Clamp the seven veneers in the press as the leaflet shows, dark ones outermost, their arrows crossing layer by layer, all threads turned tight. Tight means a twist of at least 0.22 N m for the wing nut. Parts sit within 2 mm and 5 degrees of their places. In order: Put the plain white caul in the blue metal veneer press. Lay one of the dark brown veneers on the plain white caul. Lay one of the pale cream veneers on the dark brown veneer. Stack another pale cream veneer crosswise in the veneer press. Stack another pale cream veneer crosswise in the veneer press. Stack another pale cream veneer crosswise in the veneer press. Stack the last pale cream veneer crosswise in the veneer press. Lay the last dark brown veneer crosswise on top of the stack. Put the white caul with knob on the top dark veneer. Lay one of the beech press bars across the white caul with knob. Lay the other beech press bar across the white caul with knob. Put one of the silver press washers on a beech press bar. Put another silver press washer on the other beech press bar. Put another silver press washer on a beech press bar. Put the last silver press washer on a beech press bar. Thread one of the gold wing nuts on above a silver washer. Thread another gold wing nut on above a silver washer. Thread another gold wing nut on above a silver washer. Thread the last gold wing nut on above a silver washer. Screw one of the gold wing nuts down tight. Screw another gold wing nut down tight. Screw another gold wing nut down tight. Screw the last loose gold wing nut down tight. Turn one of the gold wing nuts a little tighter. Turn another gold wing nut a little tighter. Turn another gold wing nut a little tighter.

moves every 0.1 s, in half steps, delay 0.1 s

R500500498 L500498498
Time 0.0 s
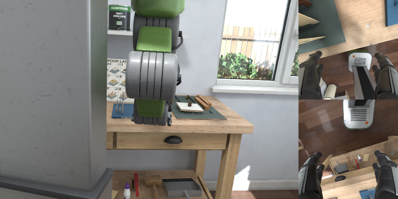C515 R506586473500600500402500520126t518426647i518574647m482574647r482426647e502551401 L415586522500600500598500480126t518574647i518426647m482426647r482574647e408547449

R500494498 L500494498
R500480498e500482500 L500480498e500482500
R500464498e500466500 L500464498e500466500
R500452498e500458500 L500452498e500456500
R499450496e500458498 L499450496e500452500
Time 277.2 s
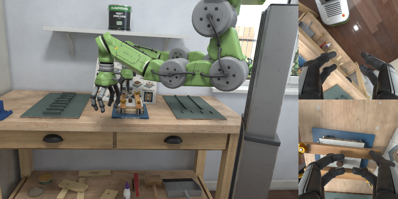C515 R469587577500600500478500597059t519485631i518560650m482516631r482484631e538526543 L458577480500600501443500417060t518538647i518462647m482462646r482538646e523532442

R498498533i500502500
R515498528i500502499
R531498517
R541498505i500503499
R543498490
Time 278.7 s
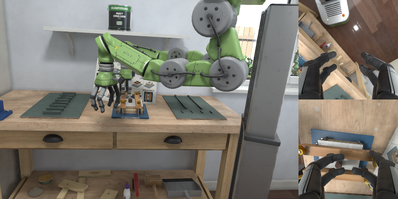C515 R468587578501600500478500597060t519485631i518561650m482516631r482484631e537525543 L458577480500600501444501417060t518538647i518462647m482462646r482538646e523532442

R512498530i500502500
R528496521
R538498509
R542498494i500501499
R539498481
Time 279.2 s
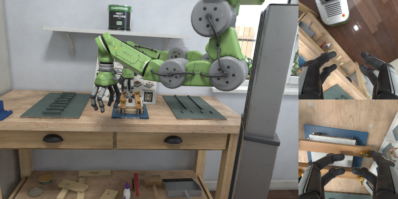C515 R473587583500600500477500597063t519485631i518564649m482516631r482484631e540526545 L458577480500600501443500418060t518538647i518462647m482462646r482538646e523532442

R530500472
R516500467i500497501
R498498468
R483496473
R485480482
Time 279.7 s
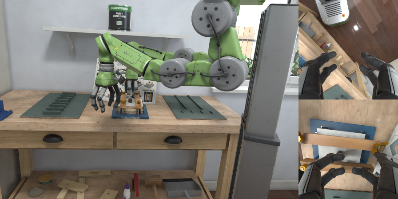C515 R477587576500600500479500598070t519485631i518571647m482516631r482484631e545527540 L458576480500600500443500418060t518538647i518462647m482462646r482538646e523532442

R488462488
R491468494i500497501
hold
hold
hold
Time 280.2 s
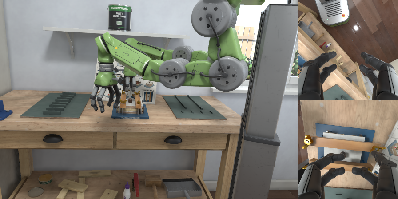C515 R475582574500600500478500597066t519485631i518567648m482516631r482484631e544524540 L458577479500600501444501417060t518538647i518462647m482462646r482538646e523532442

R504498499
hold
R501498504500488500500t500496500i500499499m500503500r500497500
R496500511500468500500i500493499
R491500518500448500500i500492499
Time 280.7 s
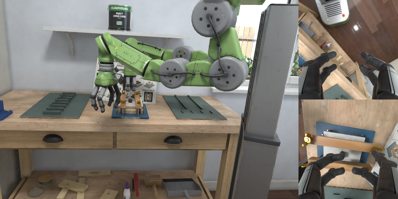C515 R475583576500600500467500594066t519482631i518564648m482517631r482483631e543525541 L458577480500600501443500418060t518538647i518462647m482462646r482538646e523532442

R486500523500432500500t500498500i500491499
R487502527500422500500i500491499
R487502529500418502500t500496500i500490500
R487500529500416502500t500495500i500489500
R487502529500416500500t500495500i500488496
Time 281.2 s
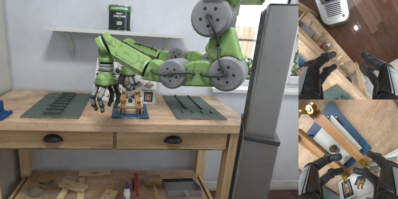C515 R471583584500600499412501548056t519477631i518549647m482518631r482481631e538527546 L458577480500600501443500418060t518538647i518462647m482462646r482538646e523532442

R487502529502418502500t500496500i500489492
R487502529502418502500i500488486
R489500526500420500500i500489488
R488500524500424500500i500490492
R489504520500436502500i500490497
